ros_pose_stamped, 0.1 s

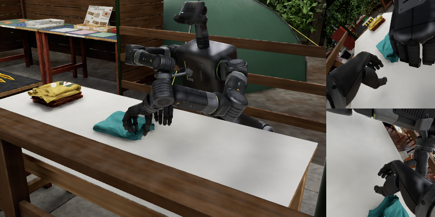R 493 246 86, 1 -5 -100, 55 84 -4, 34, tips 15 23 125, 21 71 125, 4 71 125, -13 72 122, -28 74 109. L 629 260 83, -1 -14 -99, -20 97 -13, 34, tips 15 -22 124, 22 -71 125, 4 -72 125, -13 -72 122, -28 -74 109. Base. Camera 1223 1198 600, -56 -75 -36, -80 59 1
right_pose: {position: {x: 0.4931, y: 0.2464, z: 0.0856}, orientation: {x: 0.284, y: 0.958, z: -0.022, w: 0.009}}
right_gripper: {position: 0.0337}
right_thumb: {thumb_x: 0.0145, thumb_y: 0.0227, thumb_z: 0.1248}
right_index: {index_x: 0.0211, index_y: 0.0714, index_z: 0.1255}
right_middle: {middle_x: 0.0038, middle_y: 0.0714, middle_z: 0.1254}
right_ring: {ring_x: -0.0126, ring_y: 0.0719, ring_z: 0.1221}
right_little: {little_x: -0.0278, little_y: 0.0735, little_z: 0.1093}
left_pose: {position: {x: 0.6290, y: 0.2598, z: 0.0828}, orientation: {x: 0.102, y: -0.993, z: 0.067, w: 0.010}}
left_gripper: {position: 0.0340}
left_thumb: {thumb_x: 0.0148, thumb_y: -0.0225, thumb_z: 0.1243}
left_index: {index_x: 0.0215, index_y: -0.0712, index_z: 0.1252}
left_middle: {middle_x: 0.0038, middle_y: -0.0718, middle_z: 0.1255}
left_ring: {ring_x: -0.0128, ring_y: -0.0719, ring_z: 0.1219}
left_little: {little_x: -0.0280, little_y: -0.0741, little_z: 0.1094}
base: {forward: 0.0000, left: 0.0000, turn_left: 0.000}

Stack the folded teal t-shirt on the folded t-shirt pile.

right_pose: {position: {x: 0.4915, y: 0.2367, z: 0.0863}, orientation: {x: 0.330, y: 0.944, z: -0.017, w: 0.009}}
right_gripper: {position: 0.0448}
right_thumb: {thumb_x: 0.0154, thumb_y: 0.0168, thumb_z: 0.1248}
right_index: {index_x: 0.0211, index_y: 0.0764, index_z: 0.1255}
right_middle: {middle_x: 0.0038, middle_y: 0.0773, middle_z: 0.1253}
right_ring: {ring_x: -0.0126, ring_y: 0.0769, ring_z: 0.1211}
right_little: {little_x: -0.0278, little_y: 0.0794, little_z: 0.1093}
left_pose: {position: {x: 0.6288, y: 0.2535, z: 0.0833}, orientation: {x: 0.084, y: -0.995, z: 0.058, w: 0.008}}
left_gripper: {position: 0.0447}
left_thumb: {thumb_x: 0.0148, thumb_y: -0.0168, thumb_z: 0.1243}
left_index: {index_x: 0.0215, index_y: -0.0768, index_z: 0.1251}
left_middle: {middle_x: 0.0038, middle_y: -0.0766, middle_z: 0.1255}
left_ring: {ring_x: -0.0128, ring_y: -0.0775, ring_z: 0.1219}
left_little: {little_x: -0.0280, little_y: -0.0798, little_z: 0.1094}
base: {forward: 0.0000, left: -0.0002, turn_left: 0.000}
